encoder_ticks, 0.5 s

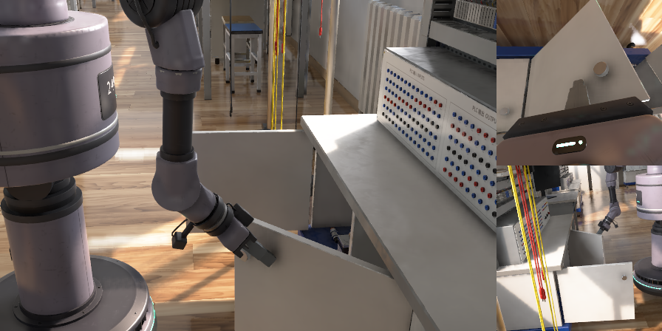R joints 40 99 86 -40 -54 8, 461 -164 462, 65 21 -73, -31 95 0, 0. Torso joints 60. Camera 324 -1034 1046, 10 91 -40, 99 -11 1
2503,3176,3025,1596,1439,2141,0,60

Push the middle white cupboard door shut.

2328,3181,3000,1824,1430,2180,1,60
